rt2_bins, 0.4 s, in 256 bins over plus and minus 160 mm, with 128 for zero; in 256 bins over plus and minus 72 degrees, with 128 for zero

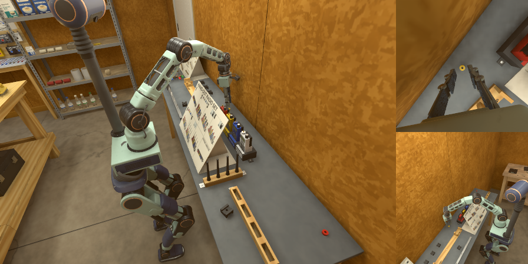R 600 250 910, 9 -8 -99, -61 -79 1, 36. Base. Camera 111 -833 1590, 19 77 -61, 95 -30 -9

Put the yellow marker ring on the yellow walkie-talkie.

0 129 131 120 128 128 128 188 128 128 128
